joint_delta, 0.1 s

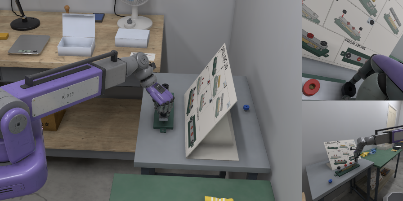R joints -33 81 93 -37 -77 88, 613 241 908, 1 1 -100, 68 -74 -1, 7, tips 15 26 122, 15 64 122, 7 33 70, -8 29 64, -17 31 56. Torso joints 696. Base. Camera 189 -968 1844, 24 79 -57, 96 -29 1

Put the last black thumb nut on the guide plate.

R496508560528311736493t504519494i502485496m500500500r500500499l500500501 B500500500
